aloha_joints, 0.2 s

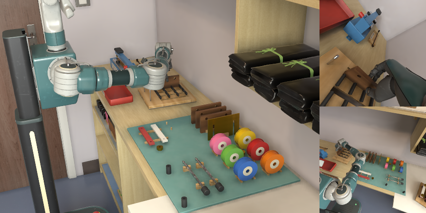R joints 81 -3 -84 64 80 -50 -25, 589 267 78, 27 2 -96, 7 100 4, 20, tips 15 30 125, 24 64 125, 7 65 125, -10 40 63, -22 39 57. Torso joints 591. Base. Camera -57 -1569 833, 28 86 -43, 94 -33 -4
[1.418, -0.049, -1.472, 1.123, 1.398, -0.867, -0.428, 0.21, 0.015, 0.030, 0.125, 0.024, 0.064, 0.125, 0.007, 0.065, 0.125, -0.010, 0.040, 0.063, -0.022, 0.039, 0.057, 0.591, 0.000, 0.000, 0.000]

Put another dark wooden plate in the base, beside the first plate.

[1.461, -0.027, -1.474, 1.151, 1.434, -0.882, -0.417, 0.22, 0.015, 0.029, 0.125, 0.024, 0.065, 0.125, 0.007, 0.065, 0.125, -0.010, 0.040, 0.065, -0.021, 0.039, 0.058, 0.590, 0.000, 0.000, 0.000]
